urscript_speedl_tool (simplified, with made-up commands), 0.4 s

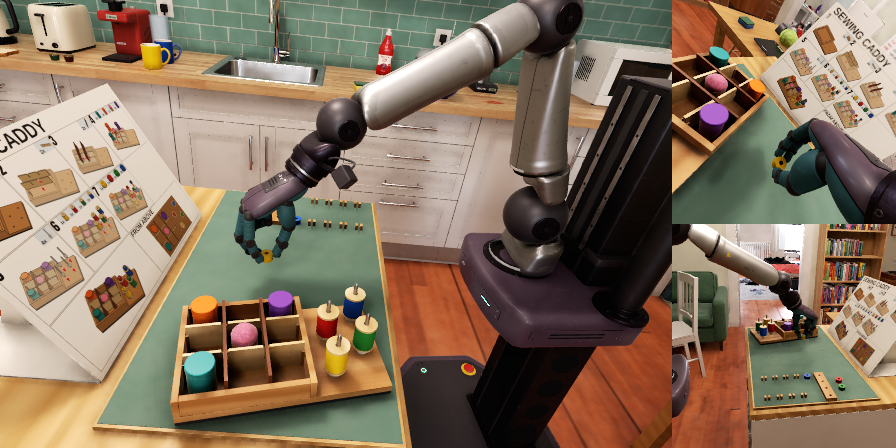R -77 385 528, 0 100 0, -94 0 -33, 13, tips 15 31 124, 23 59 126, 6 60 125, -10 41 58, -21 40 53. Base. Camera 1310, 5 52 85, 100 -10 0

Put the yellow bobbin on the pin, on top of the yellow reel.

speedl(in_tool([0.224, -0.045, -0.067, 0.00, -0.01, -0.21]), a=5)
rq_move(254)
set_thumb([0.000, 0.004, -0.001])
set_index([0.000, 0.000, 0.000])
set_middle([0.001, -0.003, -0.001])
set_ring([-0.001, 0.002, -0.004])
set_little([-0.001, 0.002, -0.002])
set_base([0.000, 0.000, 0.000])
